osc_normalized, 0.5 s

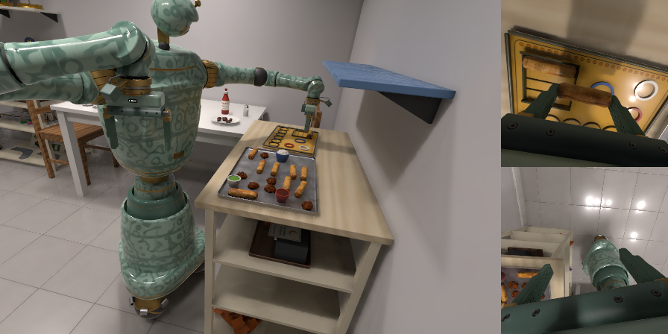R 362 -326 220, 0 0 -100, -82 -58 0, 110. L 492 591 79, -1 -1 -100, 23 -97 1, 81. Base. Camera 852 -699 460, -42 80 -44, 86 50 8

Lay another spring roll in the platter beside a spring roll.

[0.000, 0.000, 0.000, 0.000, 0.000, 0.000, -1.00, -0.128, 0.375, -0.085, 0.006, 0.005, -0.014, -0.45, 0.000, 0.000, 0.000]
